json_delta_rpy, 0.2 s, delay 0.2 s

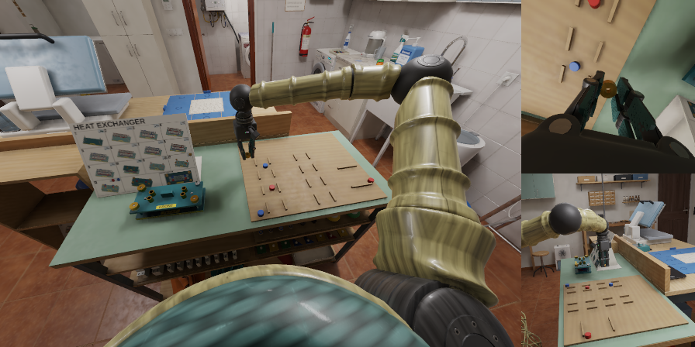R 699 -167 127, 0 -1 -100, 2 100 -1, 24. Base. Head -19 46. Camera 126 -28 597, 66 -23 -71, -33 -94 0

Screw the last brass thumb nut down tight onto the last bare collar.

{"arm": {"position": {"x": -16.2, "y": 53.5, "z": -0.2}, "rotation": {"roll": -0.2, "pitch": 0.5, "yaw": 12.8}, "grip": 0.15}}
